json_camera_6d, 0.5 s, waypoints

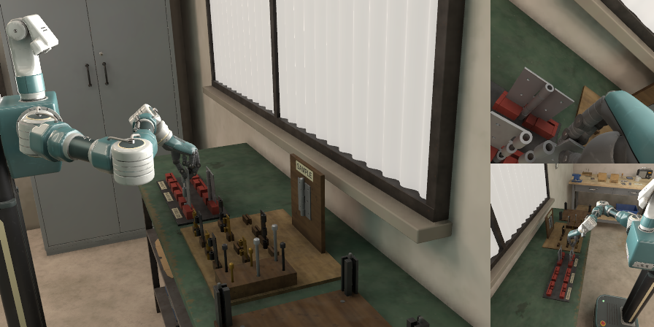R -182 34 1645, 9 95 31, 97 -16 21, 0, tips 15 39 124, 24 51 126, 6 53 125, -10 43 56, -22 42 51. Base. Camera 1490, -6 -94 -33
{"arm": {"position": [-0.182, 0.034, 1.645], "rotation": [-0.246, -0.284, 0.927, 0.965, -0.158, 0.208], "gripper": 0.000, "thumb": [0.015, 0.039, 0.124], "index": [0.024, 0.051, 0.126], "middle": [0.006, 0.053, 0.125], "ring": [-0.010, 0.043, 0.056], "little": [-0.022, 0.042, 0.051]}, "base": [0.000, 0.000, 0.000]}

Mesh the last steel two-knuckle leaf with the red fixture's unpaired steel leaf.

{"arm": {"position": [-0.182, 0.036, 1.647], "rotation": [-0.247, -0.283, 0.927, 0.965, -0.158, 0.209], "gripper": 0.000, "thumb": [0.017, 0.055, 0.118], "index": [0.021, 0.041, 0.122], "middle": [0.006, 0.048, 0.123], "ring": [-0.010, 0.043, 0.056], "little": [-0.021, 0.041, 0.051]}, "base": [0.000, 0.000, 0.000]}
